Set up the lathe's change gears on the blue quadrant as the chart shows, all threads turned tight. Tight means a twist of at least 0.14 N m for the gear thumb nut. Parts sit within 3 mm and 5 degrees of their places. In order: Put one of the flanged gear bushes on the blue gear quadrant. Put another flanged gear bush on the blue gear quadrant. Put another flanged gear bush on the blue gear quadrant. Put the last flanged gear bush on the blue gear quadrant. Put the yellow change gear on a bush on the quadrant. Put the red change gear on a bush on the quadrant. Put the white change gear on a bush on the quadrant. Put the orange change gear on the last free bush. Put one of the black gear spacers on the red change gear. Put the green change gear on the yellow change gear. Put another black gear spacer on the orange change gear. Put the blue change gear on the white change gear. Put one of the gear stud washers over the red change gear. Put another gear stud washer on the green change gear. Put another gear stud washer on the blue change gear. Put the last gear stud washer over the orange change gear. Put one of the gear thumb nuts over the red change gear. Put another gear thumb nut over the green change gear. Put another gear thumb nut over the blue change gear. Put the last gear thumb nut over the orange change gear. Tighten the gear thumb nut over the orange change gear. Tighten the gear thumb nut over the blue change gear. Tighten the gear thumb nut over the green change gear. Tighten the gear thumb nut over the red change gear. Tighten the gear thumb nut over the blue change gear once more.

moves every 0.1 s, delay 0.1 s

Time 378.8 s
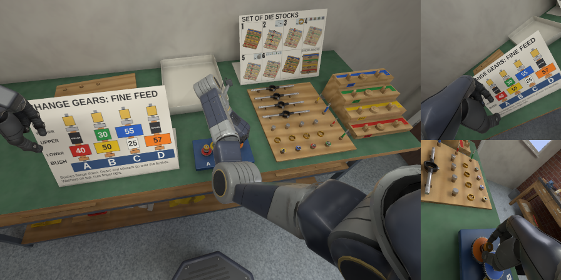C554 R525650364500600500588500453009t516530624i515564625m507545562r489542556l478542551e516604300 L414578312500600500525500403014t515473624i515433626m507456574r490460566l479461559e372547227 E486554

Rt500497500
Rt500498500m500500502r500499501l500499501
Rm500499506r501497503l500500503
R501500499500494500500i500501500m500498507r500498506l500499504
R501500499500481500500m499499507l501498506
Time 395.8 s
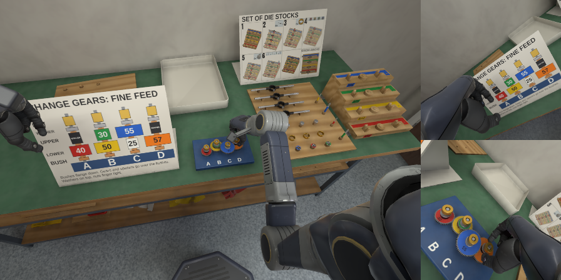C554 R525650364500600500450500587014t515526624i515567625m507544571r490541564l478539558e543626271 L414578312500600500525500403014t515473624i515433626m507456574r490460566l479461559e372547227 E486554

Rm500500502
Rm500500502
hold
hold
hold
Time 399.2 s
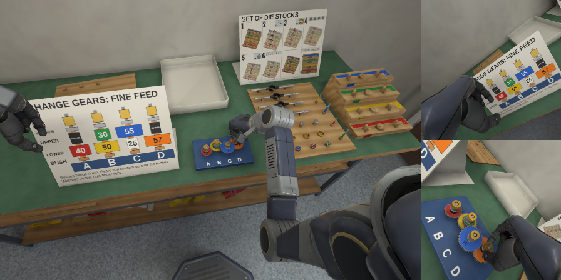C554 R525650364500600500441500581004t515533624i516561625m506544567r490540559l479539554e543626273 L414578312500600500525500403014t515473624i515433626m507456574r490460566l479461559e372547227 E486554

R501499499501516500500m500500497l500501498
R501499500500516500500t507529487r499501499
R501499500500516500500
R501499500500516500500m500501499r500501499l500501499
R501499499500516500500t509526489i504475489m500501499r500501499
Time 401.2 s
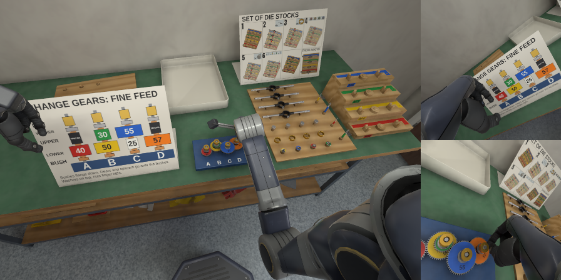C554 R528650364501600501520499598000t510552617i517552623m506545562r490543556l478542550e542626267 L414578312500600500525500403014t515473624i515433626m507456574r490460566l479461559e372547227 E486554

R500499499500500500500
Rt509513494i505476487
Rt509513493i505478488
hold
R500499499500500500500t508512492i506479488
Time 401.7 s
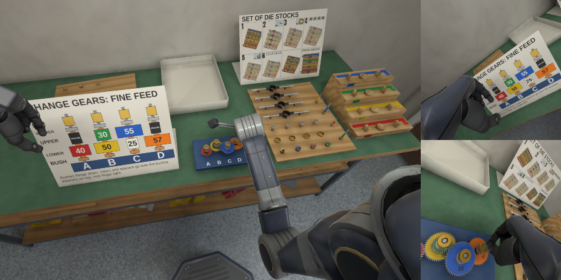C554 R528650365501600501521499598000t508553617i517550623m506545563r490543556l478542550e542626267 L414578312500600500525500403014t515473624i515433626m507456574r490460566l479461559e372547227 E486554

Ri506479489
R500499498
Rt508512492i507482490
Rt507511492
Rt506505496i504487494m500500502r500500501l500499501
Rt504488502i503505502m500498506r500499504l501499503
Rt501475505i501520506m500499507r500498508l501498507
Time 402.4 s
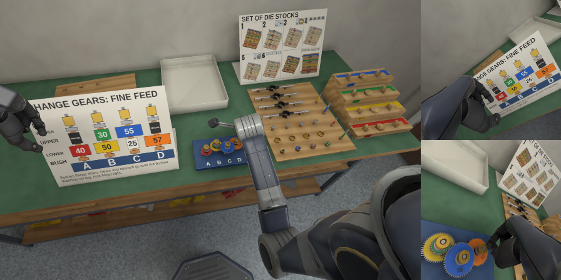C554 R528650365501600502521498598000t508551615i517547622m506545563r490543556l478541551e542626267 L414578312500600500525500403014t515473624i515433626m507456574r490460566l479461559e372547227 E486554

Rt501476505i501522506m500499508r500499505l501499505
Rt502483504i499515503m500500506
Rt504493503i499505500r500500502l500500502
Rt504498502i499500499
Rt502501501i499500498r500500502l500500502
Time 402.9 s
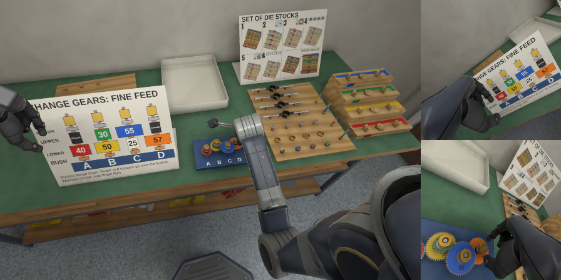C554 R528650365501600501521499598017t511524622i518569628m506543574r490541563l479540557e542626268 L414578312500600500525500403014t515473624i515433626m507456574r490460566l479461559e372547227 E486554

Rt501501501i498499499r500500502
R501500499500499500500t501501501i499500499r500499501
R497500497499486501500r500499501
R492500495498472501500
R493500496499463501500t501501500i499500500l500499501
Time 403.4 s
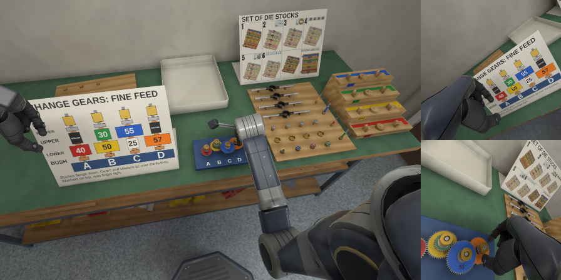C554 R527650365500600500512499599016t514525624i516568626m506544574r490540566l478540559e543626267 L414578312500600500525500403014t515473624i515433626m507456574r490460566l479461559e372547227 E486554

R497500498500457501500
R500499499501458501500
R501499500501464501500
R501499500500477500500
R501499499500491500500
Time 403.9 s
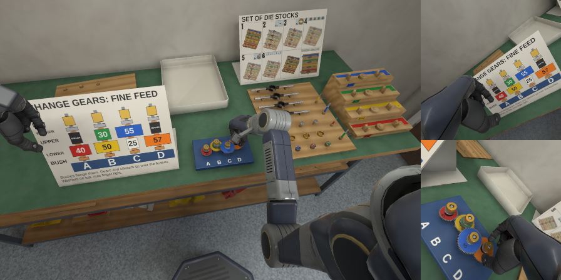C554 R525650364500600500444500583015t515526624i515568626m506544574r490540566l478539560e543626272 L414578312500600500525500403014t515473624i515433626m507456574r490460566l479461559e372547227 E486554

Rt500500501
hold
hold
hold
R501500500
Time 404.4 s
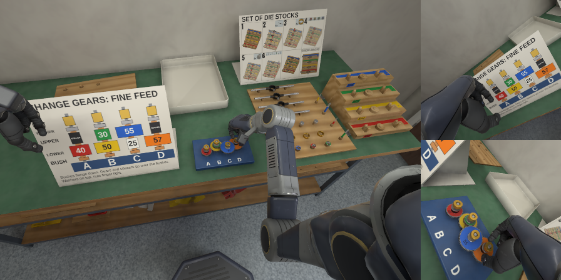C554 R525650364500600500437500578015t515526625i515568626m506544574r490540566l478539560e543625273 L414578312500600500525500403014t515473624i515433626m507456574r490460566l479461559e372547227 E486554

hold
Rt500506500i500492500
hold
Rt500506500i500491500
Rt500505500i500496500
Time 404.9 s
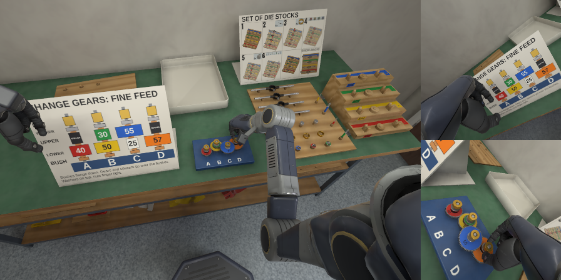C554 R525650364500600500437500578008t515530625i515563627m506544574r490540566l478539560e543625273 L414578312500600500525500403014t515473624i515433626m507456574r490460566l479461559e372547227 E486554

Rt501505498i502491497
Rt502517494i504479492m500500498r500501498l501501498
Rt503528488i506468485m500500497r500500497
Rt504532486i506465483m500500497r500500497l501501497
Rm500500497r500500497
Rm500500497r500500497l500500498
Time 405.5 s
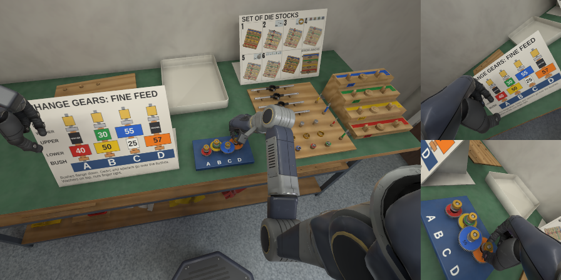C554 R525650364500600500437500578005t515533624i516561626m507544571r490540563l479540557e543625273 L414578312500600500525500403014t515473624i515433626m507456574r490460566l479461559e372547227 E486554

Rm500500497r500500497l500500498
Rm500500497r500500497l500500498
R501499498500502500500
R501499499500509500500m500500497r500501497l500501498
R501499499500514500500
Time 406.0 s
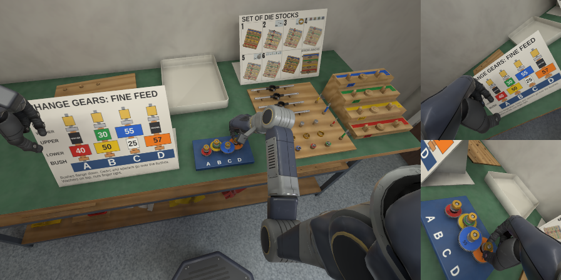C554 R525650364500600500440500580005t515533624i516561626m507544567r490540559l479540554e544625273 L414578312500600500525500403014t515473624i515433626m507456574r490460566l479461559e372547227 E486554

R501499499500516500500m500500497l500501498
R501499499500516500500
R501499499500516500500t508531486m500501498r499501499l500501498
R501499499500516500500
R501499499500516500500
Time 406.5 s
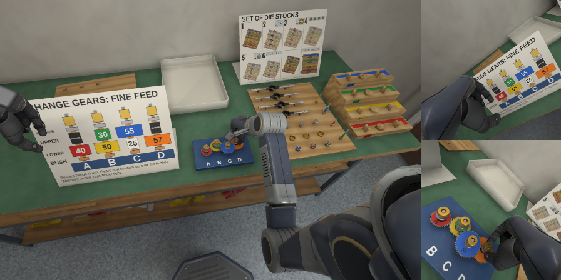C554 R525650364500600500466500594004t511533624i516560626m507545563r490542557l478542551e544626269 L414578312500600500525500403014t515473624i515433626m507456574r490460566l479461559e372547227 E486554

R501499499500516499500t510530486r500501499
R501499499500517499500
R501499498500517500500t512530486
R501499498500516500500
R501499498500516500500t514530486i505468483
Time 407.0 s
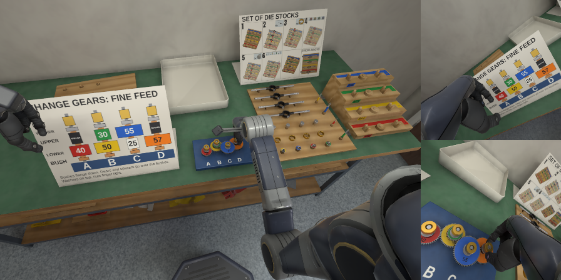C554 R525650364500600500496500600004t509534623i517559626m507545562r490543556l478542551e544627266 L414578312500600500525500403014t515473624i515433626m507456574r490460566l479461559e372547227 E486554

R501499498500516500500t515530486
R498499498500513500500
R495498499500507500500
R490498499t505519492i505474486
Rt505518492
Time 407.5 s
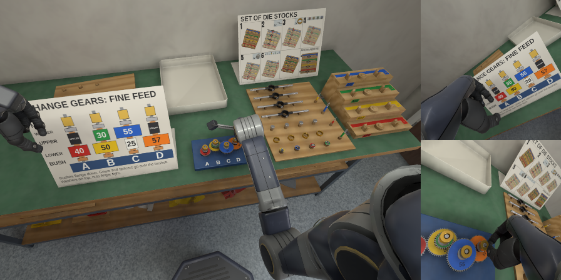C554 R526650364501600500518499598000t513545619i517553624m507545562r490543556l478542551e542626267 L414578312499600500525500403014t515473624i515433626m507456574r490460566l479461559e371547227 E486554

Rt503491505i499505502m500499506r500499505l501498504
R499499498500500500500t504493505i499505501m499499512r500498510l501497509
Rt503492506
Rt503494504
Rt503496501i501494498m500500501
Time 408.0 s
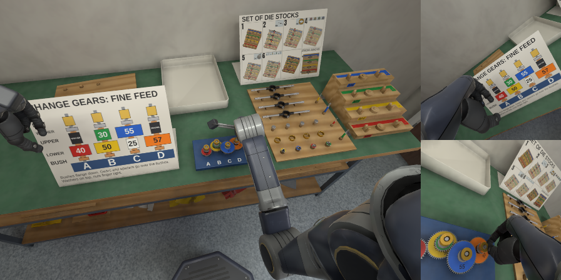C554 R528650364501600501519499598000t512549621i516559625m506544574r490541565l479539559e543626267 L414578312500600500525500403014t515473624i515433626m507456574r490460566l479461559e372547227 E486554

R498502498t505508496i503480493m500500498r500500498l500501498
Rt506518490i506470486m500500497r500500497l501500497
R501499499500500500500t506521489i506469484m500500497r500500497l501500497
Rt507520489i506472485m500500497r500500497l501500498
Rt507516490i506476486m500500497r500500497l500500498
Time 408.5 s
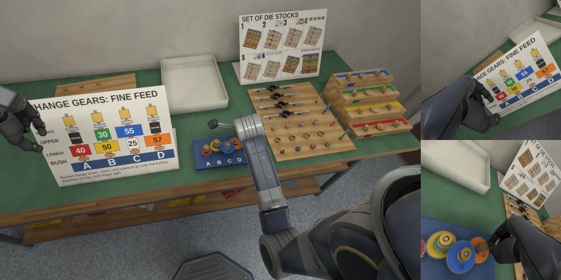C554 R528650364501600501520499598000t510553619i517551624m506544571r490541562l479539556e543626267 L414578312500600500525500403014t515473624i515433626m507456574r490460566l479461559e372547227 E486554

Rt508515490i506478488m500500497l500500498
Rt508514490i506480488m500500497r500501497l500501498
Rt508513490i507481489r500500498l500500498
Rt507505496i505489495m500499500r500500499l501500500
Rt505486502i502506502m500499503r500500503l500500503
